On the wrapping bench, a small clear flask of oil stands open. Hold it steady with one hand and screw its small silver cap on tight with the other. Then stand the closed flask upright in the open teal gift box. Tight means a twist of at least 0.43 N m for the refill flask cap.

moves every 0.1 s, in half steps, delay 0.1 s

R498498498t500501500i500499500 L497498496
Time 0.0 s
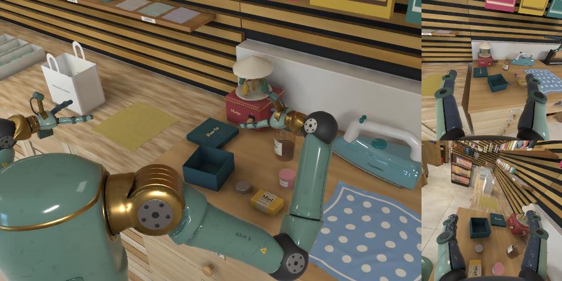C535 R513630464436516575565460565083t500451596i500549597e519667392 L414627472576513564564498424083t500550596i500451597e361678425

R505504505496502501500t500504501i500494502
R512514516490508501500t500510503i500484504
R525526531484514502500t500504501i500493502 L498500498
R532536544480518503500t500513502i500480502
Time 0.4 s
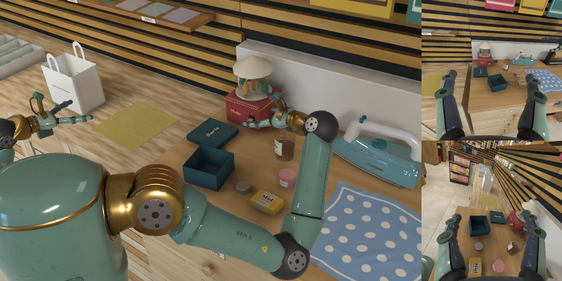C535 R516634468440521577569465563070t500457599i500539600e520666392 L414627472576513564564498424083t500550596i500451597e361678425

R540544553476520503500t500501500i500500499
R544548556474524504500t500514501i500480499
R547550558473526506500t500497498i500506498
R545552558475528506500t500494497i500511497
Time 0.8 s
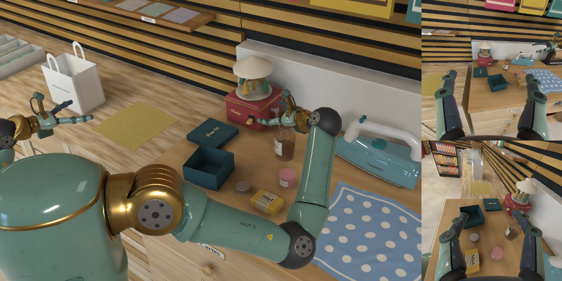C535 R526644481452534581580480556049t500467599i500527600e523660396 L414627472576513564564498424083t500550596i500451597e361678425

R544556556477528505500
R542558555477530505500t500496498i500508497
R540558553477530505500
R537558551478530505500t500502500i500499499
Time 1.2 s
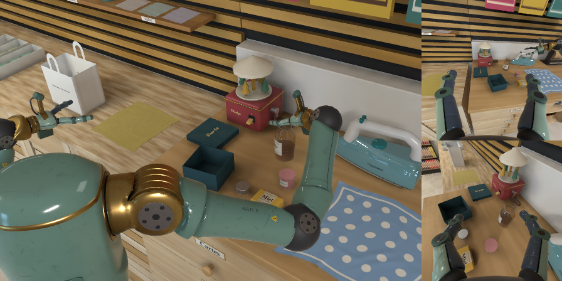C535 R536657494468547582591492540071t500458596i500540597e526655402 L414627472576513564564498424083t500550596i500451597e361678425

R529556550482528504500t500502500i500499500
R519550548484526504500t500503500i500498500
R510542543488522504500t500505501i500493501
R503534536490518501500t500512501i500481501
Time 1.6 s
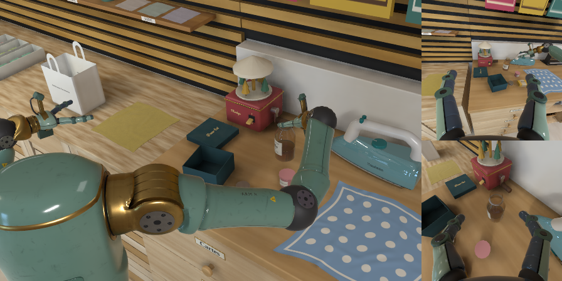C535 R541669504481555581597499523066t500461596i500538597e525652411 L414627472576513564564498424083t500550596i500451597e361678425

R498526529494510501500t500504501i500491501
R495518523t500514499i500478497
R493512519t500496499i500508499
R494508513
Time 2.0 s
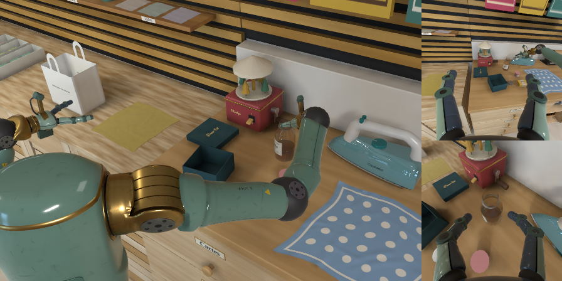C535 R541674510485557580598500518038t500472597i500521597e522654418 L414627472576513564564498424083t500550596i500451597e361678425

R495504507
hold
R498498498
hold
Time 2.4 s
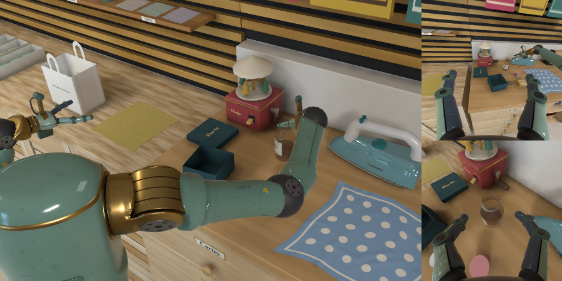C535 R541675512485557580598500519060t500464596i500535597e521654419 L414627472576513564564498424083t500550596i500451597e361678425

hold
R495504505
R492514517t500501500i500499500
R490520528
R488522532t500502500
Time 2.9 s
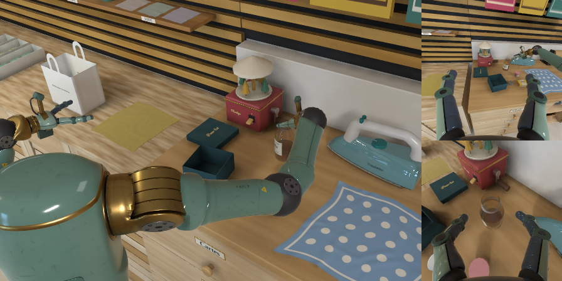C535 R540677514485557580598500519059t500465596i500535597e518655424 L414627472576513564564498424083t500550596i500451597e361678425

R490520528t500505500i500493500
R491514521t500517499i500476497
R492510517t500503500i500495500
R494510513t500499500
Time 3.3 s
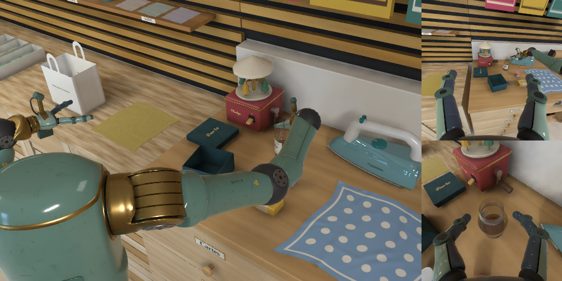C535 R539681521485557580598500519037t500475596i500523596e513654431 L414627472576513564564498424083t500550596i500451597e361678425

R495506507t500493500i500504500
Rt500499500i500504500
hold
R497496496i500499500
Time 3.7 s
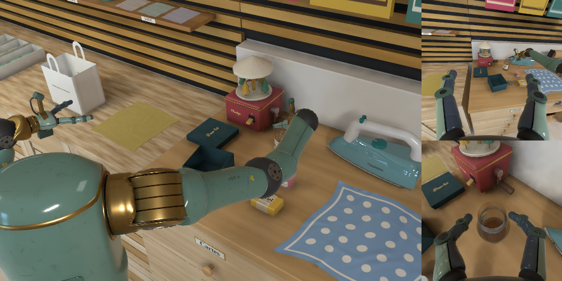C535 R538683523485557580598500519045t500471596i500527597e512654433 L414627472576513564564498424083t500550596i500451597e361678425

Rt500505500i500495500
Rt500505500
Rt500505500i500495500
Rt500505500i500495500
Rt500505500i500495500
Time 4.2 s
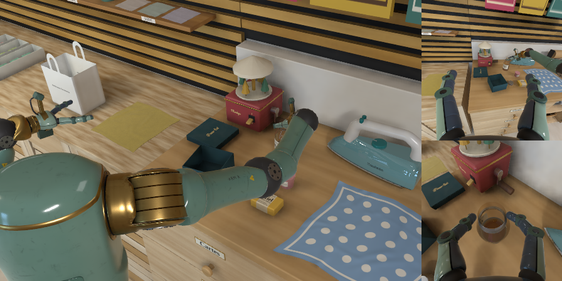C535 R538683523485557580598500519035t500476596i500522597e512654434 L414627472576513564564498424083t500550596i500451597e361678425

Rt500505500i500495500
Rt500503500i500501500
Rt500513496i500480493
Rt500524489i500465481
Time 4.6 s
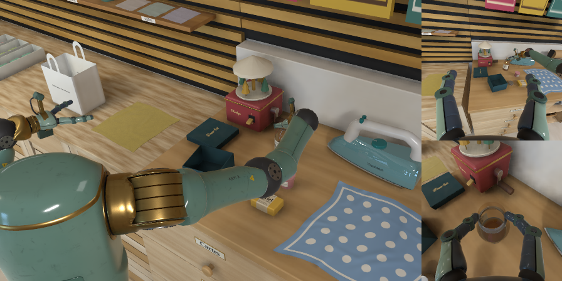C535 R538683523485557580598500519031t500479597i500521597e512654434 L414627472576513564564498424083t500550596i500451597e361678425

Rt500531482i500459469
Ri500460470
R497496496t500530482i500459469
hold
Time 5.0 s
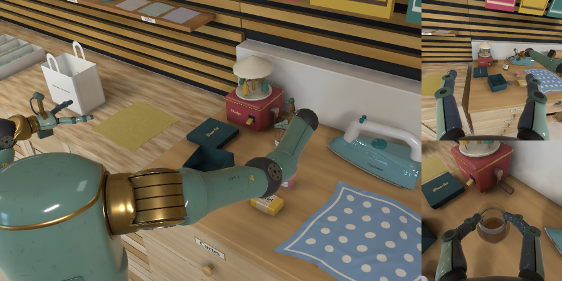C535 R538683523485557580598500519026t500482596i500519596e512654434 L414627472576513564564498424083t500550596i500451597e361678425

hold
hold
hold
R495494495
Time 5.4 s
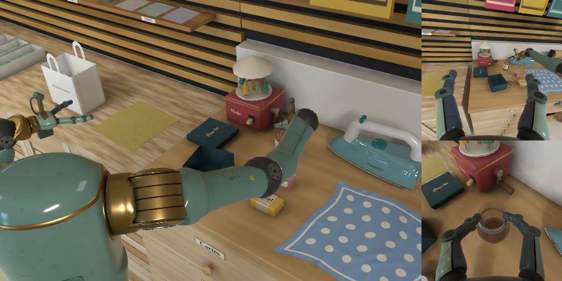C535 R538683523485557580598500519026t500482596i500519596e512654434 L414627472576513564564498424083t500550596i500451597e361678425

R495492493
R495492493
hold
hold
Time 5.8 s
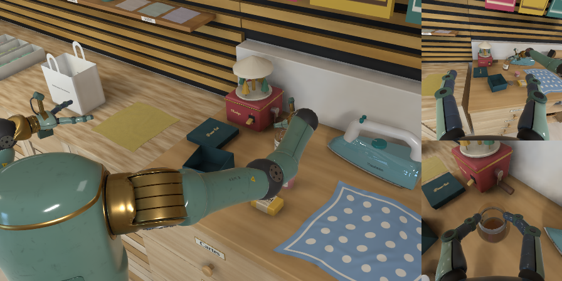C535 R538682522485557580598500518026t500482596i500519596e513654432 L414627472576513564564498424083t500550596i500451597e361678425

hold
R497476496 L497506496491502493500
R495456497 L497512494480504487500t500498501i500502501
R489434493500498500500 L495520491467506482500t500499500i500501500
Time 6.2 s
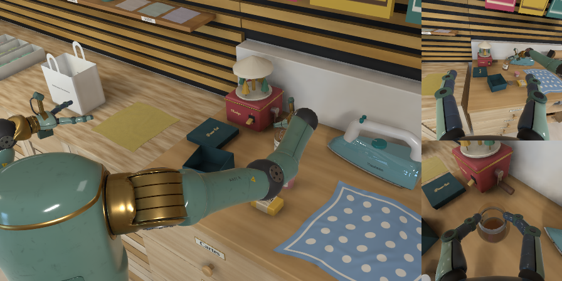C535 R538680522485557580598500518026t500482596i500519596e514653432 L414628472577513562564492423083t500550596i500451597e361679424

R477422493498492500500 L495528491457506478500i500502501
R452424491498482498500 L495536493446506473500i500500499
R428436490495474497500e511486494 L496540499440506472500t500499500i500501500e520516485
R410456488495472497500e507494495 L499542504436506473500t500500499i500500499e523512491
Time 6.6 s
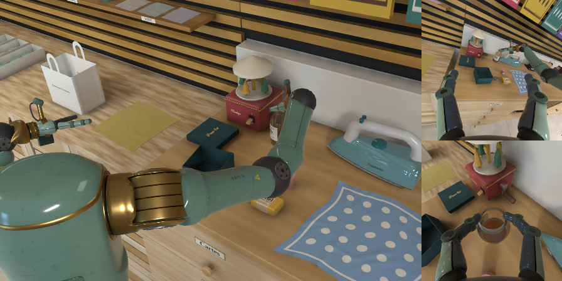C535 R531665521478559578596500527026t500482596i500519596e517650429 L414635471582520553556456430083t500549596i500452597e364682421

R401474488498472498500e500504498 L501542510434506475500t500499500e520508497
R397488484498470500500e494512499 L504540516432504479500t500501500i500499500e517502506
R397496482498470500500e492514503 L507536521431502481500t500500501e518496514
R398498478498470500500 L508532527431500483500e519490522
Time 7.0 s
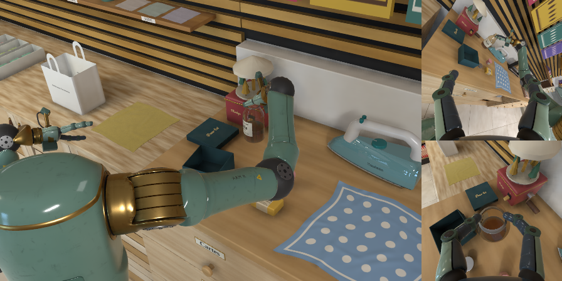C535 R510661519463561570588500547026t500482596i500519596e517652428 L415644474588528538543419460083t500548596i500452597e368683421

R399496474498470500500 L510528529431498485500t500499500i500501500
R401496467500470500500 L511524533430498488500
R402496463500470500500 L511522535428498490500i500501501
R403498459500470502500 L511520535428496494500i500501500
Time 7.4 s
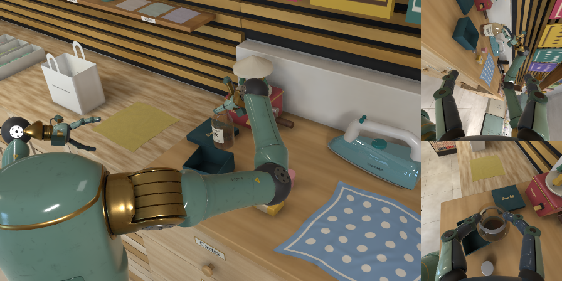C535 R488661513449562560576500565026t500482596i500519596e516655428 L417650480591534522533406507083t500547597i500453597e371679427

R405498459503470504500 L513520537429494498500t500499500i500502500e521472537
R409498456503472504500 L515518536429494500500i500501500e526468539
R415496455502474502500 L515518536430492502500e522464539
R421496458502476502500 L515518534430492504500e517460538
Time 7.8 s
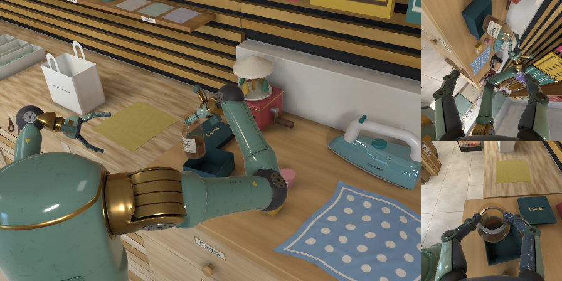C535 R469661505436560548560500580026t500482596i500519596e513659428 L421655489591540506530423555082t500547597i500454597e375673435

R430498463503478504500 L517520532430492508500t500499500i500502500e520456540
R443498470503480504500 L521520531431490510500t500500499i500501500
R454498476502484502500 L524522529431490514500t500499500
R463496481500490502500 L525522523433490515500t500501500
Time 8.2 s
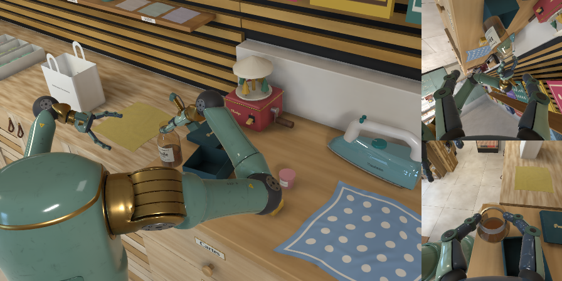C535 R455661498428558538547500588026t500482596i500519596e511661429 L425660496589544490529463588080t500546596i500455597e380663443

R471496484 L527522516440490517500t500500501
R478496485500498500500 L525518507461492511500
R482498488 L524514499485496506500t500498500i500501500
R489498491 L518510496t500499500i500500499
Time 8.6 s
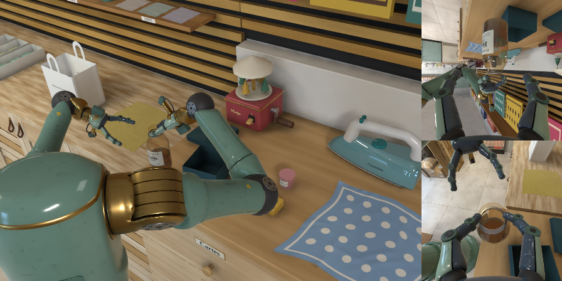C535 R449661495427558536544500590026t500482596i500519596e509662429 L431664499586547478525500597081t500546597i500455597e384656447

L513506494
L507502493i500499500
L501500494
hold
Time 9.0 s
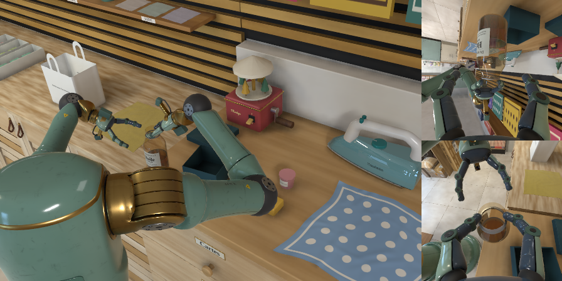C535 R449661495427558536544501590026t500482596i500519596e509662429 L434666499585547478525500597080t500545597i500455597e385657446

hold
hold
hold
R498498498 L497496494
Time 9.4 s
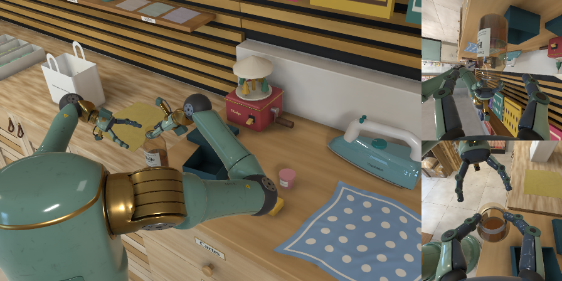C535 R449661495427558536544500590026t500482596i500519596e509662429 L434666499585547478525500597080t500545597i500454597e385657446

L495496493
R498498498
hold
hold
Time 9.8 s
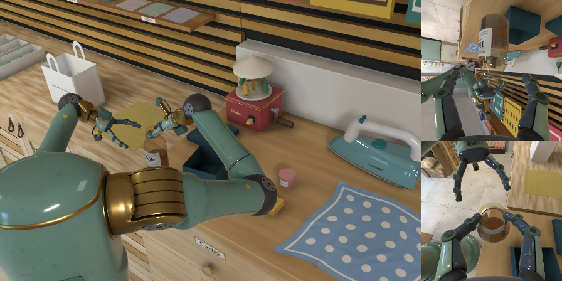C535 R448661495427558536544500590026t500482596i500519596e509662430 L433666498585547478525500597080t500545597i500454597e385657446

L515506492
L533516487i500501500
L540522486t500494501i500509502
L540524486t500498500i500503500
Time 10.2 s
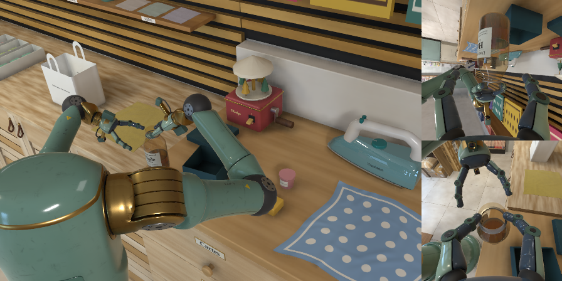C535 R449661495427558536544500590026t500482596i500519596e509662430 L438668497585547478525500597080t500545597i500455597e388659445

L535520489t500490501i500515502
L529514490t500499499i500500499
L521510491t500492501i500513501
L515508492t500503499i500495498
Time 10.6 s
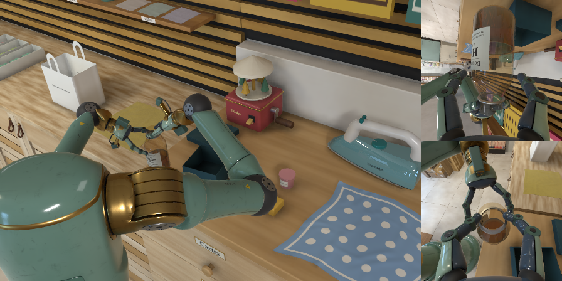C535 R449661495427558536544501590026t500482596i500519596e509662430 L445673496585547478525500597064t500538597i500464598e391659444

L507504493
hold
hold
L497498496t500494500i500504500
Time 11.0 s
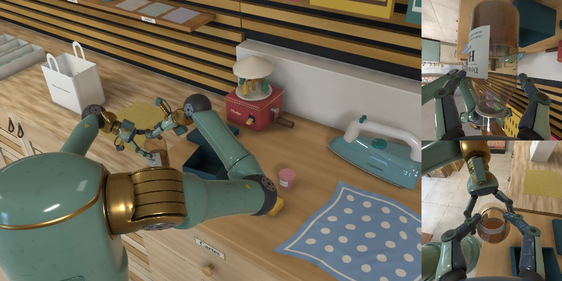C535 R449661495427558536544500590026t500482596i500519596e509662430 L447674495585547478525500597069t500541597i500461597e392660444

Lt500492500
Lt500494500i500505500
Li500504500
Li500504500
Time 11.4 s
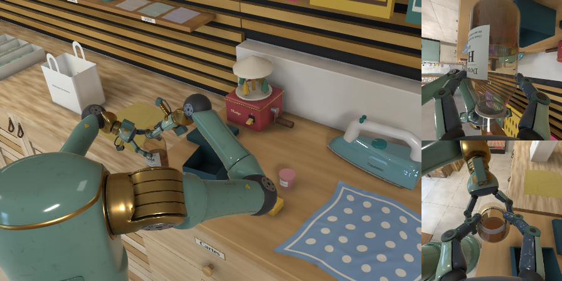C535 R448661495427558536544501590026t500482596i500519596e509662430 L447674495585547478525500597059t500534597i500465597e392660444

Lt500505500i500505500
hold
Lt500499500i500502500
Lt500483499i500521497
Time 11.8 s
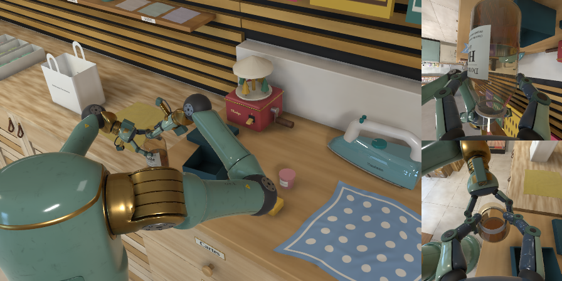C535 R449661495427558536544500590026t500482596i500519596e509662430 L447674495585547478525500597060t500538597i500468597e392660444

Lt500469494i500538487
Lt500464489i500547477
hold
Lt500465487i500547474
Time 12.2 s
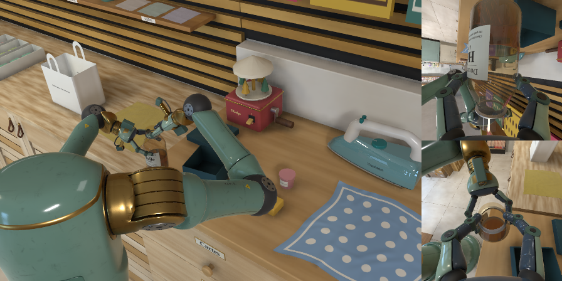C535 R448661495427558536544500590026t500482596i500519596e509662430 L447674495585547478525500597052t500532597i500470597e392660444

Lt500465488
hold
hold
Rt500516494i500474489
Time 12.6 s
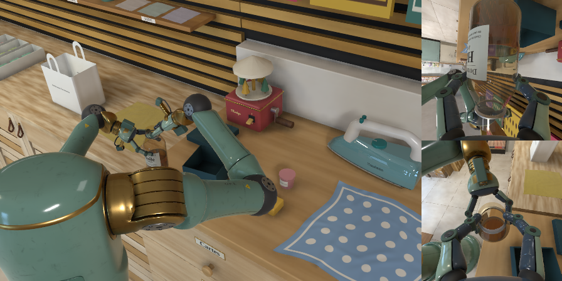C535 R448661495426558536544500590026t500482596i500519596e509662430 L447674495585547478525500597051t500532596i500470597e392659444

Rt500501500i500499500
Rt500498500i500502500
Rt500496500i500504500
Rt500492500i500508500
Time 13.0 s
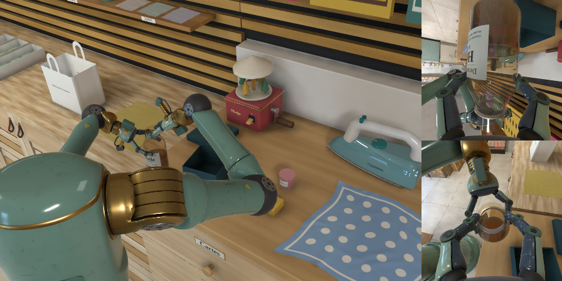C535 R449661495427558536544500590031t500479596i500521597e509662430 L447674495585547478525500597051t500532596i500470597e392659444

Rt500492500
hold
Rt500498500i500502500
R501490496i500501500
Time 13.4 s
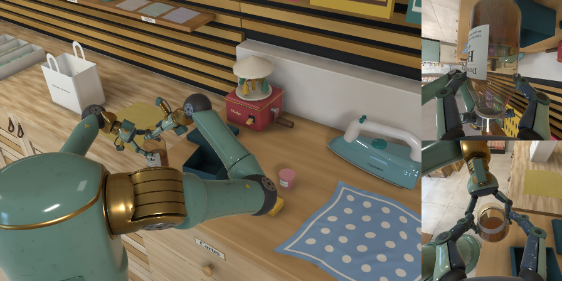C535 R449661495427558536544500590046t500471596i500528597e509662430 L447674495585547478525500597051t500532596i500470597e392660444

R507474493
R519466493507492491500t500499500i500501500
R531466494519480477500
R542478498528470466500i500501500
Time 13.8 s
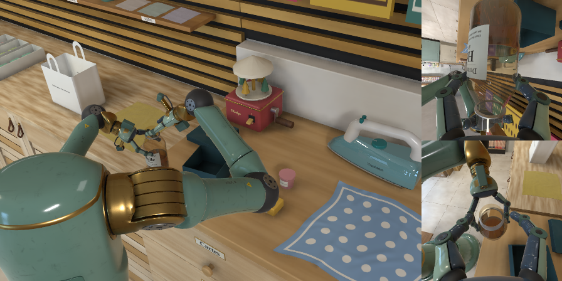C535 R452656494428560535540495591047t500471596i500529597e511658431 L447674495585547478525500597051t500532596i500470597e392660444

R551496503531462461500i500501500
R555514506530458457500t500499500i500501500
R554524509528456458500i500501500
R551528507527454460500i500502500
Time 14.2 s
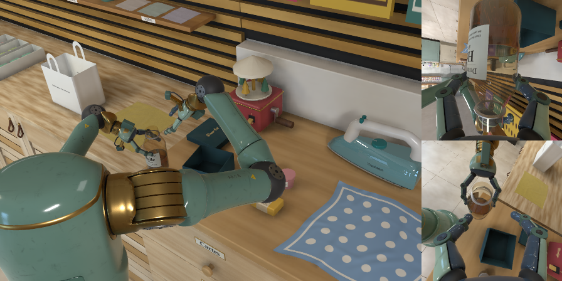C535 R463657496438572531508467594048t500470596i500529597e514653431 L447674495585547478525500597051t500532596i500470597e392660444

R551530505527450460500
R551532503525448460500t500499500
R551532501523448460500
R550532499519446463500t500499500i500501500
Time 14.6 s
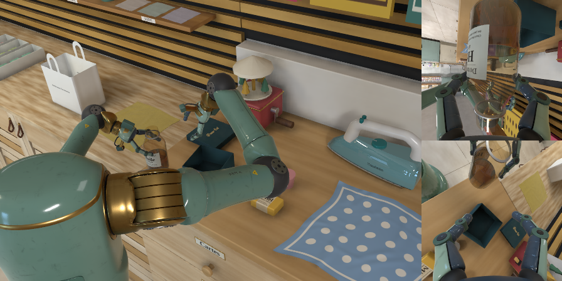C535 R475664497450583524464455581051t500469596i500531597e516651431 L447674495585547478525500597051t500532596i500470597e392660444

R550534495517444463500
R549534491515444466500t500499500i500501500
R549532487513442466500
R546532485510440468500t500498500i500501500
